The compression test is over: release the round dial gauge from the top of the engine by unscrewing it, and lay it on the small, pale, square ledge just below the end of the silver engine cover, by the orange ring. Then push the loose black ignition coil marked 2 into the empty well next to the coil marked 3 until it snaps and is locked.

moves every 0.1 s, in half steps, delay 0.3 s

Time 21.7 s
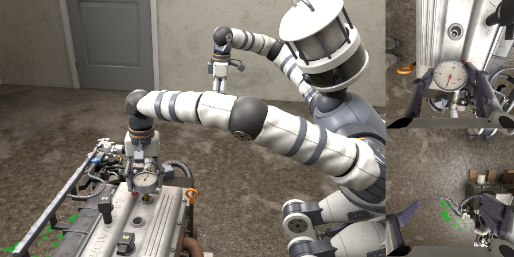C528 R524612526500600500487500401120e580574558 L467632423500600500401500485065e527567392

L498502500500372500500
L498502500500370500500
L498502500500370500500
L498502500500370500500
L498502500500372500500
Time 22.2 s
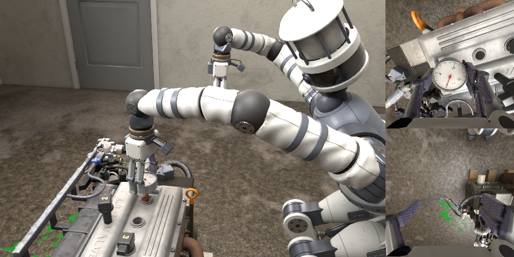C528 R524612526500600500487500401120e580574558 L467632423500600500467500405065e528565395

L498502500500372500500
L498502500500372500500e505498510
Re500506502 L498502500500370500500
L498502500500370502500
L500502500500372502500
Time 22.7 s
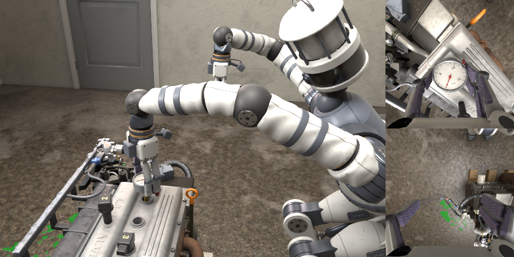C528 R524612526500600500487500401120e580574558 L467632423500600500569500427065e530564399

L500502500500372502500
L500502500500380502514
L500502500500422502500
L500502500500476502500
L500502500500544502500
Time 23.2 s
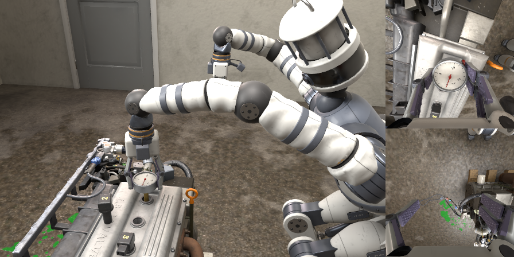C528 R524612526500600500487500401120e580574558 L467632423500600500596500527065e531563403

L498498500500594500500
L498498500500622500500
L500500500500628500500
L500500500500628500500
L500500500500628500500
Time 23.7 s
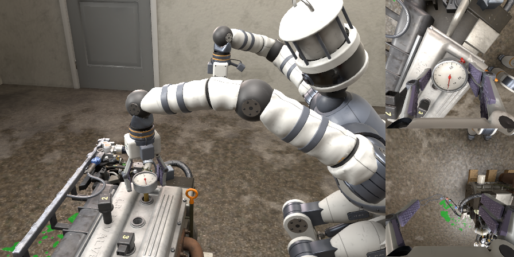C528 R524612526500600500487500401120e580574558 L467632423500600500595500532079e531563403

L500500500500626500500e492506477
L502502500500628500500
L500500500500628500500
L500500500500628500500
L498500500500626502500
